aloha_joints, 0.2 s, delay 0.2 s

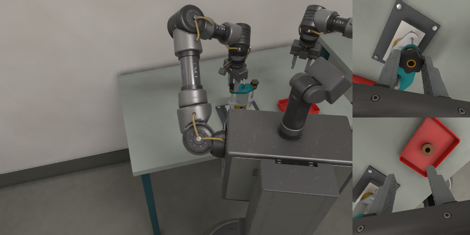R joints 125 7 -129 77 -65 41 -5, 600 -143 232, 0 0 -100, -30 -95 0, 46. L joints 130 15 -127 109 -54 29 -53, 494 143 194, 0 0 -100, 81 59 0, 32. Torso joints 684. Base. Camera -578 223 1172, 66 11 -74, 12 -99 -4
[2.274, 0.253, -2.224, 1.903, -0.935, 0.506, -0.922, 0.29, 2.189, 0.123, -2.250, 1.350, -1.131, 0.721, -0.087, 0.41, 0.684, 0.000, 0.000, 0.000]

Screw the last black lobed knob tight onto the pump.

[2.268, 0.257, -2.215, 1.902, -0.948, 0.502, -1.876, 0.20, 2.188, 0.121, -2.251, 1.348, -1.131, 0.721, -0.088, 0.41, 0.684, 0.000, 0.000, 0.000]
